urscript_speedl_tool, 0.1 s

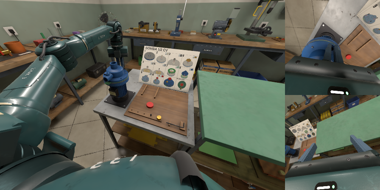R 535 11 -84, 26 50 82, 92 14 -38, 110. L -141 285 580, 1 100 -1, 100 -1 5, 9. Base. Head 20 42. Camera 494, 0 68 74, 100 0 0

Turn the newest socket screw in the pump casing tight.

speedl(in_tool([0.000, 0.000, 0.000, 0.00, 0.00, 0.00]), a=5) # right
rq_move(0) # right
speedl(in_tool([0.000, 0.014, 0.001, -0.02, 0.03, 2.24]), a=5) # left
rq_move(255) # left
set_base([0.000, 0.000, 0.00])
set_head([0.00, 0.00])
